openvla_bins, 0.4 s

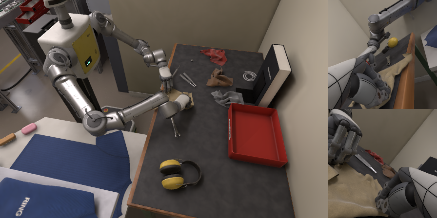R 124 -24 1148, 27 31 91, 56 -82 11, 0, tips 19 51 132, 25 58 137, 6 52 135, -11 51 132. L 17 -121 1225, 14 87 47, -29 -42 86, 0, tips 18 -50 133, 26 -57 136, 6 -53 136, -11 -51 132. Base. Camera 1820, -1 -62 -78

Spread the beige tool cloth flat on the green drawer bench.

130 132 124 128 128 128 0 128 128 128 128 128 128 128 128 128 128 128 128 126 126 129 128 128 128 0 128 128 128 128 128 128 128 128 128 128 128 128 128 128 128
